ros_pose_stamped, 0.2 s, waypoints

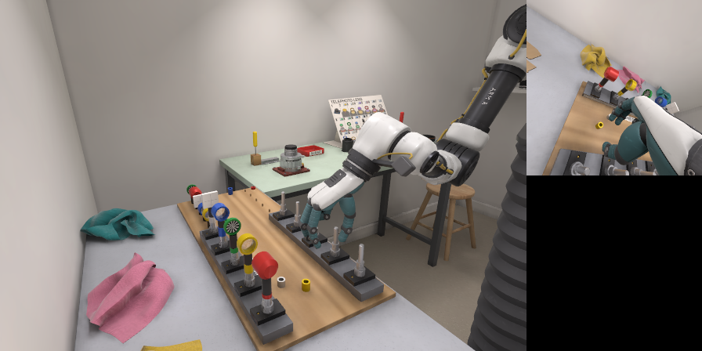R 515 -381 134, -1 0 -100, 80 -59 -1, 40, tips 15 20 124, 24 74 126, 6 74 125, -10 40 66, -22 40 59. Base. Camera 979 -102 459, -67 -66 -34, -69 72 -4
pose: {position: {x: 0.5152, y: -0.3812, z: 0.1343}, orientation: {x: -0.893, y: -0.451, z: 0.004, w: 0.002}}
gripper: {position: 0.0396}
thumb: {thumb_x: 0.0147, thumb_y: 0.0197, thumb_z: 0.1241}
index: {index_x: 0.0238, index_y: 0.0741, index_z: 0.1256}
middle: {middle_x: 0.0065, middle_y: 0.0744, middle_z: 0.1255}
ring: {ring_x: -0.0098, ring_y: 0.0402, ring_z: 0.0658}
little: {little_x: -0.0218, little_y: 0.0395, little_z: 0.0593}
base: {forward: 0.0000, left: 0.0000, turn_left: 0.000}

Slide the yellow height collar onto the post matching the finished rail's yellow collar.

pose: {position: {x: 0.5411, y: -0.4055, z: 0.1052}, orientation: {x: -0.886, y: -0.464, z: 0.003, w: 0.001}}
thumb: {thumb_x: 0.0148, thumb_y: 0.0195, thumb_z: 0.1241}
index: {index_x: 0.0238, index_y: 0.0738, index_z: 0.1256}
middle: {middle_x: 0.0064, middle_y: 0.0745, middle_z: 0.1255}
ring: {ring_x: -0.0098, ring_y: 0.0402, ring_z: 0.0654}
little: {little_x: -0.0216, little_y: 0.0395, little_z: 0.0594}
base: {forward: -0.0002, left: -0.0004, turn_left: 0.000}
